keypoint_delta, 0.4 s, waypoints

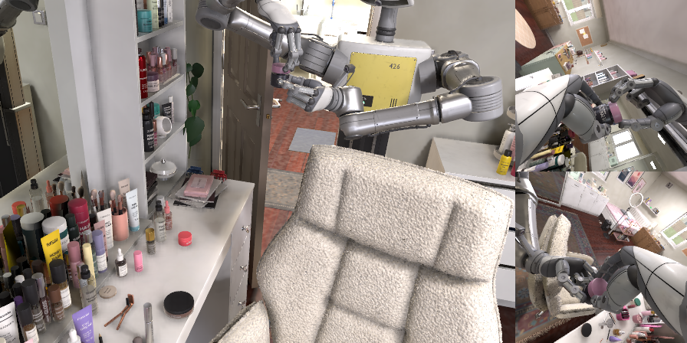R 77 258 1097, -1 100 0, 50 0 -86, 36, tips 14 25 134, 26 75 135, 7 79 135, -11 47 60. L 79 297 1095, -94 -34 6, 8 -6 99, 23, tips 14 -25 133, 17 -79 135, 7 -49 68, -11 -47 60. Camera 921, 3 45 89, 100 -6 0

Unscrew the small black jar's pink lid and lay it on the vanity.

R500497500501501482500501519t501531490i498487497m500483494r500500500 L500500501499500485501498515t504460484i506546481m500501501r500500500
